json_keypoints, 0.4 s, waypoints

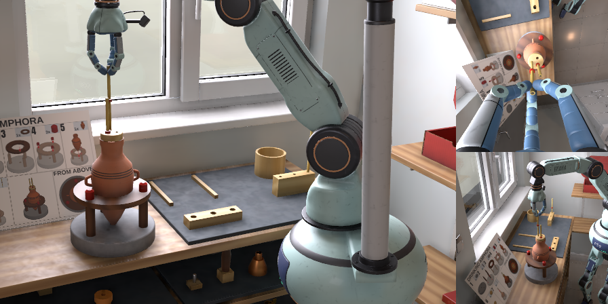R 534 -179 451, 0 1 -100, 16 99 1, 3, tips 0 -9 146, 9 5 146, -8 5 146. Base. Camera 166 1370 830, 4 -94 -35, -100 -6 4
{"arm": {"points": [534.5, -179.7, 570.9, 532.4, -189.8, 450.8, 535.9, -167.2, 451.0], "thumb": [0.0, -8.7, 146.2], "index": [9.2, 4.7, 146.2], "middle": [-8.0, 4.6, 146.5]}, "base": [0.0, 0.0, 0.000]}

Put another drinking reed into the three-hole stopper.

{"arm": {"points": [535.5, -179.0, 505.6, 532.1, -188.3, 385.5, 535.5, -168.6, 385.6], "thumb": [0.0, -1.0, 142.5], "index": [-1.3, -1.2, 140.4], "middle": [3.7, -0.7, 139.6]}, "base": [-0.1, 0.0, 0.000]}
